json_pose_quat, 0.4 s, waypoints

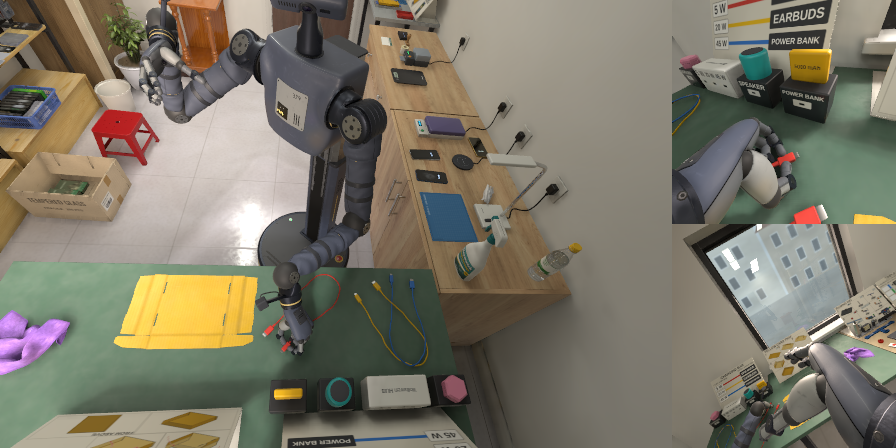R 379 -105 484, -4 93 -36, 99 10 13, 96, tips 15 -12 123, 21 106 124, 4 106 125, -13 107 122, -28 104 102. L 545 418 -1, 45 0 -89, 0 -100 0, 2, tips 19 -34 107, 19 -57 108, 6 -43 68, -10 -40 60, -21 -39 54. Base. Camera 690 571 917, -51 -29 -81, -64 76 13
{"right": {"position": [0.379, -0.105, 0.484], "rotation": [0.381, -0.524, -0.635, -0.421], "gripper": 0.096, "thumb": [0.015, -0.012, 0.123], "index": [0.021, 0.106, 0.124], "middle": [0.004, 0.106, 0.125], "ring": [-0.013, 0.107, 0.122], "little": [-0.028, 0.104, 0.102]}, "left": {"position": [0.545, 0.418, -0.001], "rotation": [0.001, -0.972, 0.000, -0.233], "gripper": 0.002, "thumb": [0.019, -0.034, 0.107], "index": [0.019, -0.057, 0.108], "middle": [0.006, -0.043, 0.068], "ring": [-0.010, -0.040, 0.060], "little": [-0.021, -0.039, 0.054]}, "base": [0.000, 0.000, 0.000]}

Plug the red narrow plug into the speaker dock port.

{"right": {"position": [0.378, -0.105, 0.484]}, "left": {"position": [0.533, 0.426, 0.034], "rotation": [0.018, -0.955, -0.057, -0.290], "gripper": 0.000, "thumb": [0.019, -0.044, 0.101], "index": [0.021, -0.047, 0.102], "middle": [0.006, -0.043, 0.064], "ring": [-0.010, -0.040, 0.057], "little": [-0.021, -0.040, 0.052]}}
